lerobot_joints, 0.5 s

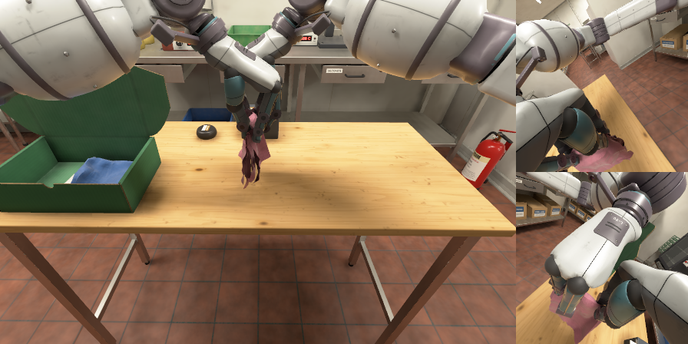R joints 130 31 -79 83 114 -73 -37, 792 17 175, 1 1 -100, 0 100 1, 0, tips 22 45 154, 31 62 155, 6 59 154. L joints 126 38 -73 99 110 -73 -28, 705 7 176, 1 0 -100, 0 100 0, 0, tips 19 -46 154, 30 -63 155, 4 -62 154. Torso joints 289. Base. Head 0 37. Camera 262 0 412, 80 0 -60, 0 -100 0
{"right_j1.pos": 130.1, "right_j2.pos": 30.5, "right_j3.pos": -79.5, "right_j4.pos": 83.3, "right_j5.pos": 114.1, "right_j6.pos": -72.6, "right_j7.pos": -37.4, "right_grip.pos": 0, "right_thumb_x.pos": 22.4, "right_thumb_y.pos": 44.8, "right_thumb_z.pos": 153.9, "right_index_x.pos": 30.9, "right_index_y.pos": 61.9, "right_index_z.pos": 154.7, "right_middle_x.pos": 5.5, "right_middle_y.pos": 58.9, "right_middle_z.pos": 154.0, "left_j1.pos": 126.2, "left_j2.pos": 38.1, "left_j3.pos": -73.4, "left_j4.pos": 99.5, "left_j5.pos": 110.3, "left_j6.pos": -73.5, "left_j7.pos": -28.3, "left_grip.pos": 0, "left_thumb_x.pos": 19.2, "left_thumb_y.pos": -46.5, "left_thumb_z.pos": 153.8, "left_index_x.pos": 30.3, "left_index_y.pos": -62.9, "left_index_z.pos": 155.0, "left_middle_x.pos": 4.4, "left_middle_y.pos": -62.0, "left_middle_z.pos": 154.2, "t1.pos": 289.4, "forward.pos": 0.0, "left.pos": 0.0, "turn_left.pos": 0.0, "pan.pos": 0.0, "tilt.pos": 37.2}

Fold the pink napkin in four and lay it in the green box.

{"right_j1.pos": 130.2, "right_j2.pos": 29.4, "right_j3.pos": -79.6, "right_j4.pos": 83.7, "right_j5.pos": 112.6, "right_j6.pos": -71.2, "right_j7.pos": -35.2, "right_grip.pos": 0, "right_thumb_x.pos": 25.8, "right_thumb_y.pos": 80.1, "right_thumb_z.pos": 139.0, "right_index_x.pos": 27.8, "right_index_y.pos": 38.2, "right_index_z.pos": 144.1, "right_middle_x.pos": 6.8, "right_middle_y.pos": 49.5, "right_middle_z.pos": 148.8, "left_j1.pos": 125.7, "left_j2.pos": 39.7, "left_j3.pos": -72.7, "left_j4.pos": 100.0, "left_j5.pos": 110.4, "left_j6.pos": -74.0, "left_j7.pos": -29.4, "left_grip.pos": 0, "left_thumb_x.pos": 25.8, "left_thumb_y.pos": -81.8, "left_thumb_z.pos": 138.1, "left_index_x.pos": 28.7, "left_index_y.pos": -39.3, "left_index_z.pos": 144.3, "left_middle_x.pos": 6.5, "left_middle_y.pos": -51.5, "left_middle_z.pos": 148.4, "t1.pos": 289.4, "forward.pos": 0.0, "left.pos": 0.0, "turn_left.pos": 0.0, "pan.pos": -0.1, "tilt.pos": 37.2}
